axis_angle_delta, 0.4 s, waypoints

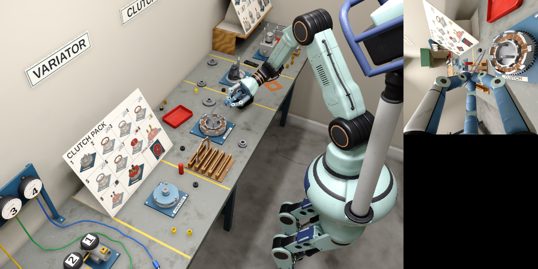R 450 -148 164, 57 72 -40, -52 -7 -85, 0, tips 0 -8 147, 6 4 145, -5 5 146. Base. Camera 191 969 1111, 23 -67 -71, -95 -33 0

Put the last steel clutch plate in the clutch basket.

position: 2.7 -2.0 -4.1; rotation: -0.23 -0.97 0.02 20.6; gripper: 0.0; thumb: 0.0 1.2 -0.6; index: -1.1 -0.8 -0.7; middle: 1.1 -0.9 -0.7
